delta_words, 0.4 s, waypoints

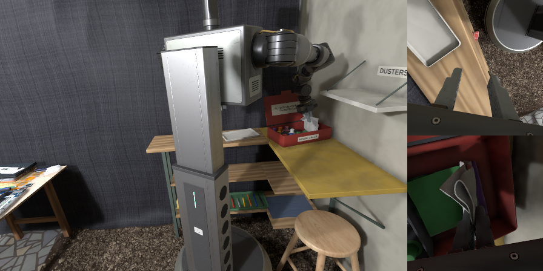R 636 434 1272, 33 94 7, 92 -34 21, 5. L 90 302 1237, 0 100 0, -58 0 -82, 38. Base. Camera 548, -3 36 93, 100 8 0

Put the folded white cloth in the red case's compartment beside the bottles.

R left 18 down 18 near 4 tipleft 2 close 4 L left 1 tipaway 0 B500500500
